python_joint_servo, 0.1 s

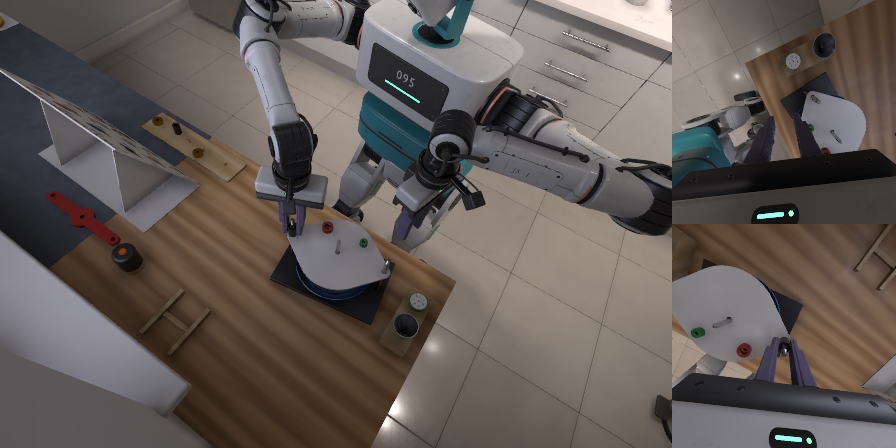R joints 110 3 -107 71 -66 83 28, 498 17 936, 1 0 -100, 57 -82 0, 20. L joints 126 53 -104 122 116 -92 -28, 350 209 998, 0 0 -100, 100 -8 0, 34. Torso joints 299. Base. Camera 792 345 1647, -44 -32 -84, -69 72 8
right.servo_j([1.919, 0.060, -1.865, 1.234, -1.154, 1.441, 0.488])
right.gripper.move(0.020)
left.servo_j([2.195, 0.930, -1.812, 2.132, 2.025, -1.605, -0.484])
left.gripper.move(0.034)
torso.move(0.299)
base.move(0.000, 0.000, 0.000)

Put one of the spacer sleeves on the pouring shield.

right.servo_j([1.917, 0.060, -1.868, 1.237, -1.156, 1.437, 0.489])
right.gripper.move(0.036)
left.servo_j([2.194, 0.930, -1.812, 2.131, 2.025, -1.605, -0.485])
base.move(0.000, 0.000, 0.001)
